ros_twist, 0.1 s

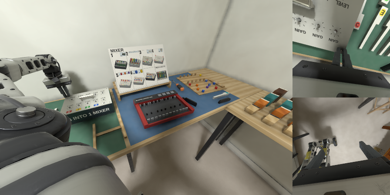R 294 -406 249, 0 0 -100, 0 -100 0, 110. L 166 759 98, 0 0 -100, -93 38 0, 8. Base. Head 40 37. Camera 106 56 457, 61 51 -61, 64 -77 0

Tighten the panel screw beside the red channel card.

right_twist: {linear: {x: 0.000, y: 0.000, z: 0.000}, angular: {x: 0.00, y: 0.00, z: 0.00}}
right_gripper: {position: 0.110}
left_twist: {linear: {x: 0.000, y: 0.000, z: 0.000}, angular: {x: 0.00, y: 0.00, z: -0.03}}
left_gripper: {position: 0.000}
cmd_vel: {linear: {x: 0.000, y: 0.000}, angular: {z: 0.00}}
head: {pan: 0.00, tilt: 0.00}
